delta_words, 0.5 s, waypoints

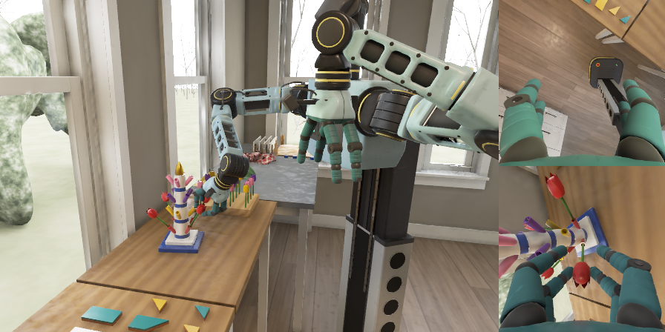R -142 427 1051, -47 77 44, 68 63 -37, 40, tips 19 -28 131, 19 28 131, -19 18 131, -19 -19 132. L 141 155 590, 0 100 0, -30 0 96, 112, tips 19 66 131, 19 -66 131, -19 -66 131, -19 66 131. Base. Camera 604, 0 26 97, 100 -1 0

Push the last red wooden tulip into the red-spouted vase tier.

R left 10 down 19 away 11 tipaway 0 open 1t500500499i500500500m500486495r500515495 L right 0 tipaway 0 B500500500
